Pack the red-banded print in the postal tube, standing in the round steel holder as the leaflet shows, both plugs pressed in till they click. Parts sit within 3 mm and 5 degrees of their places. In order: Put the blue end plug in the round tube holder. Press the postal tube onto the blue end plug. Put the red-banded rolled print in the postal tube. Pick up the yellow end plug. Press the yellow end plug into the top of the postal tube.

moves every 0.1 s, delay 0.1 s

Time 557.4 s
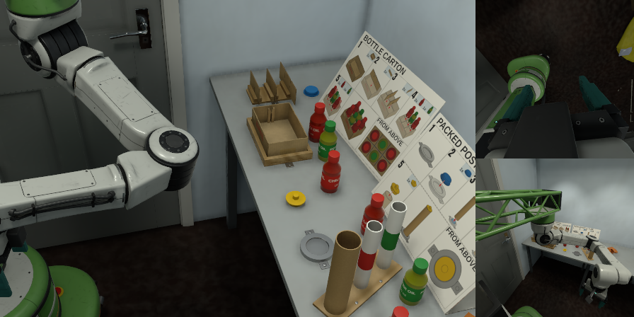C542 R394723409500600500499500400094e470678440

hold
B501501500
B505502502
B509504503
B513506504
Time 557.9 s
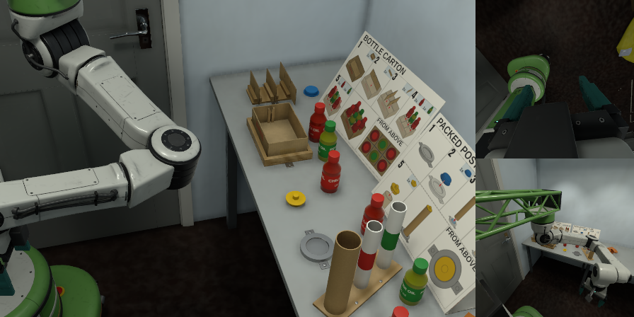C542 R396723410500600500500500400094e471678441

B517507506
B522509508
B526511509
B529513510
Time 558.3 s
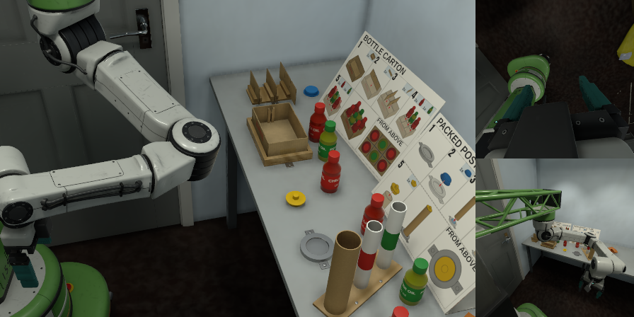C542 R407723416500600500502500400094e480678447

B532514512
B534515512
B537517513
B539518514
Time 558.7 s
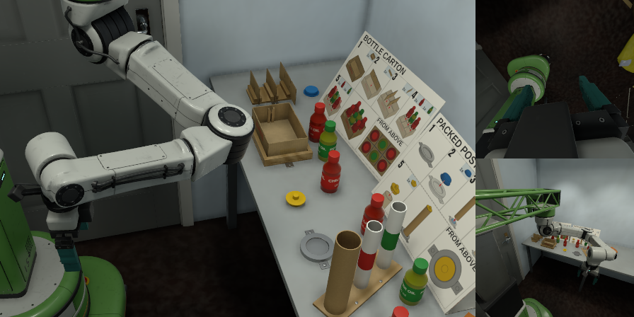C542 R425723425500600500506500400094e496678458

B540518514
B541518514
B541518514
B541518515
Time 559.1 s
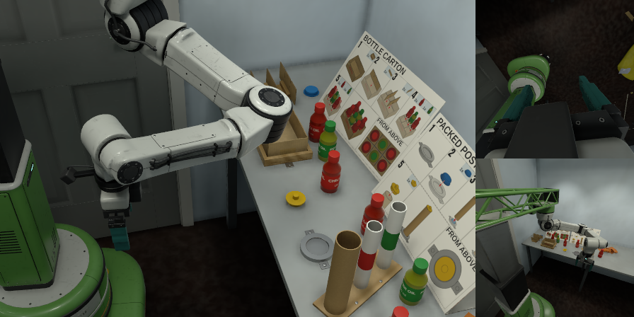C542 R449723440500600500511500401094e520678478

B541518515
B539518514
B537517513
B535515512
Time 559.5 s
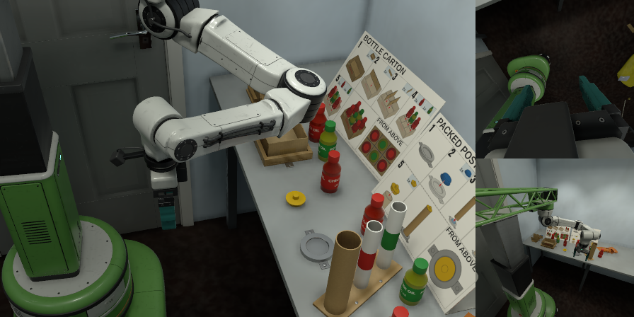C542 R469723453500600500515500401094e539678495

B533514511
B530513510
B526512510
B523510508
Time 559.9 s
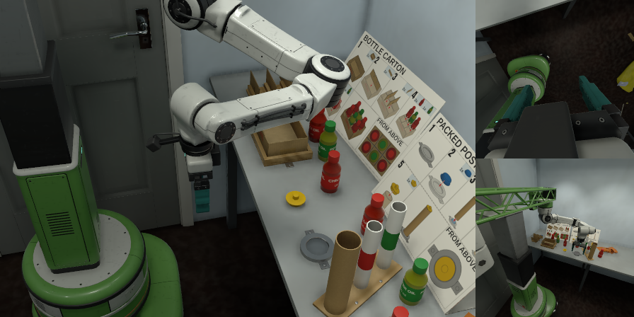C542 R484723464500600500518500402094e553678508

B519508506
B514506505
B510504504
B506503502
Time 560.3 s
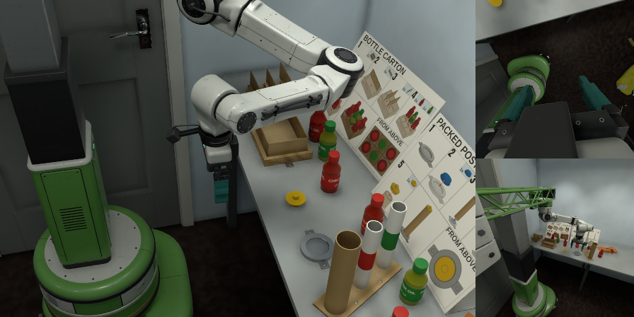C542 R491723469500600500520500402094e558678514

hold
hold
hold
hold
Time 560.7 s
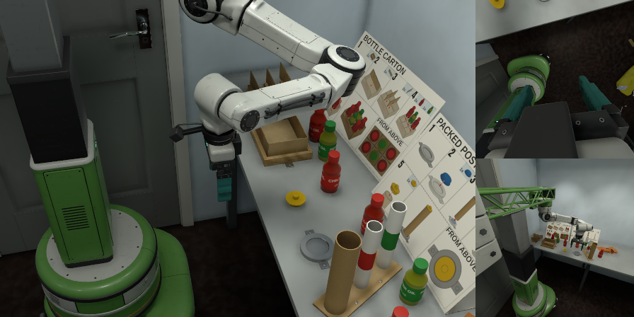C542 R492723470500600500520500402094e560678515

hold
hold
Re498508501
Re495516501
Re493521501
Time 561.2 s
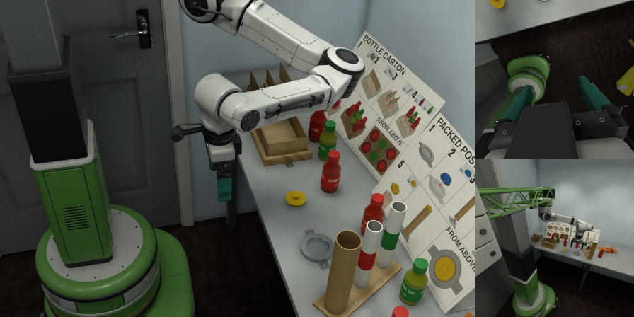C542 R492723470500600500520500402094e559680515

R502501504500500500476e494523505
R509506517500501500500e502523519
R517511530500503500500
R522515539500504500500
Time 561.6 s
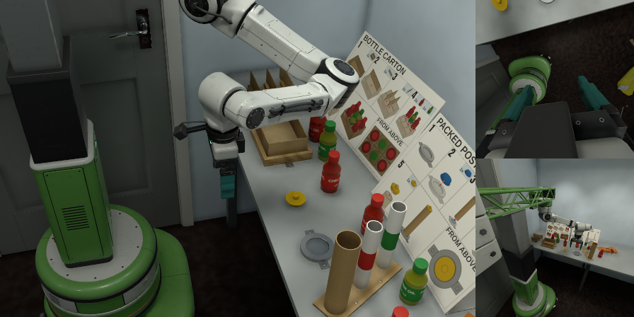C542 R496726477500600500518500402083e560691524

R524516544500504500500
R524517546500504500500
R525517545500504499500e513506562
R525517545501505499500e511502566
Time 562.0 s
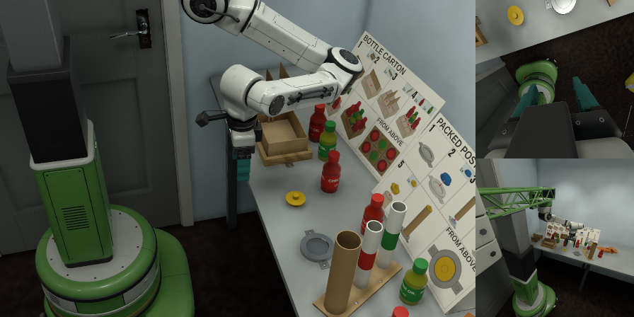C542 R505733494500600499512499401070e565696542

R526516546501505500500e506498570
R525516546501505500500e501495574
R525516545500505500500e495490575
R525516545500505500500e489486576
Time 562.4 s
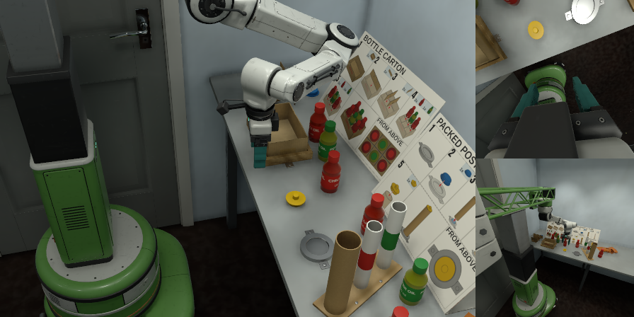C542 R518741516500600499504499400070e567694581

R525516546501505500500e484482575
R524516547501505500500e478477572
R523515547500505500500e472473569
R523514547500505500500
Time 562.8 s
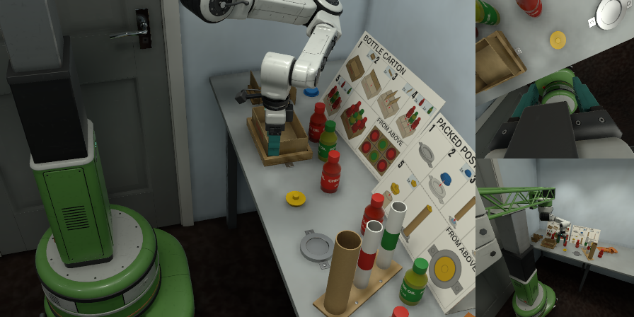C542 R528748536500600500496500400070e558685613

R523513547501506500500
R522513548501506500500
R521512549500506500500e461467545
R520511550500505500500e457472540
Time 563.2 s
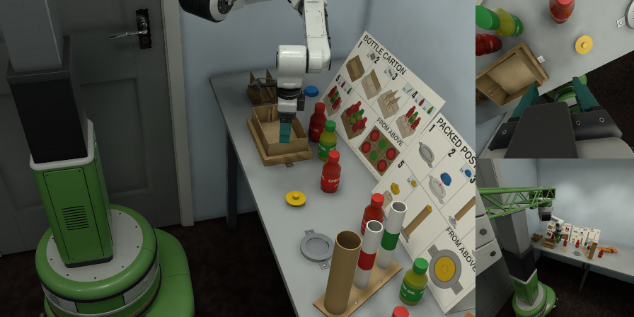C542 R538754557500600500487500401070e542671636

R520511550500505500500e446490538
R519511550500506500500e442502532
R518510550500506500500e444506525
R518509550500506499500e449505518
